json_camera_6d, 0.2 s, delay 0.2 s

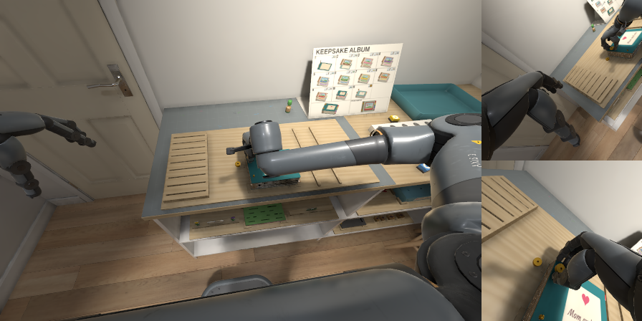R 31 -18 650, 1 61 79, -13 -78 61, 24, tips 18 27 123, 25 67 124, 6 68 124, -13 40 66. L -336 5 335, 0 62 79, -21 77 -60, 96, tips 17 13 122, 29 -106 123, 6 -107 125, -18 -107 121. Base. Head -8 52. Camera 573, 0 -62 -79
{"right": {"position": [0.031, -0.018, 0.650], "rotation": [-0.991, 0.113, -0.074, -0.135, -0.784, 0.606], "gripper": 0.024, "thumb": [0.018, 0.027, 0.123], "index": [0.025, 0.067, 0.124], "middle": [0.006, 0.068, 0.124], "ring": [-0.013, 0.040, 0.066]}, "left": {"position": [-0.336, 0.005, 0.335], "rotation": [0.977, 0.169, -0.127, -0.211, 0.768, -0.605], "gripper": 0.096, "thumb": [0.017, 0.013, 0.122], "index": [0.029, -0.106, 0.123], "middle": [0.006, -0.107, 0.125], "ring": [-0.018, -0.107, 0.121]}, "base": [0.000, 0.000, 0.000], "head": [-0.139, 0.906]}

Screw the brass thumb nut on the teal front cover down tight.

{"right": {"position": [0.033, -0.016, 0.651], "rotation": [-0.620, 0.624, -0.476, -0.785, -0.486, 0.385], "gripper": 0.029, "thumb": [0.016, 0.024, 0.123], "index": [0.026, 0.069, 0.124], "middle": [0.006, 0.069, 0.125], "ring": [-0.013, 0.040, 0.066]}, "left": {"position": [-0.336, 0.004, 0.336], "rotation": [0.977, 0.169, -0.126, -0.211, 0.768, -0.605], "gripper": 0.096, "thumb": [0.017, 0.013, 0.122], "index": [0.029, -0.106, 0.123], "middle": [0.006, -0.107, 0.125], "ring": [-0.018, -0.107, 0.121]}, "base": [0.000, 0.000, 0.000], "head": [-0.139, 0.906]}
